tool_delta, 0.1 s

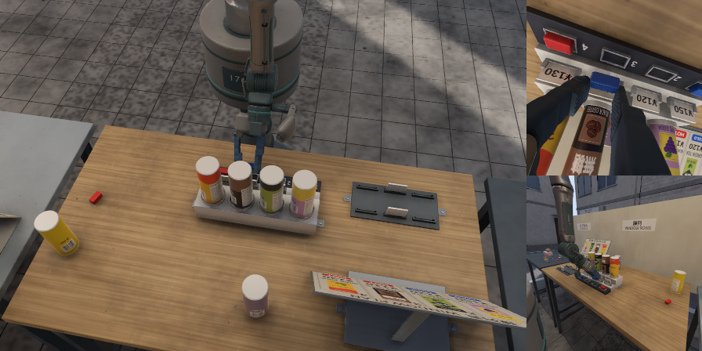R -33 942 702, -10 78 -62, 99 0 -15, 35. Base. Camera 1017, -1 81 58, 100 1 0

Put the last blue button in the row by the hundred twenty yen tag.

R505546507501500502491 B500500500
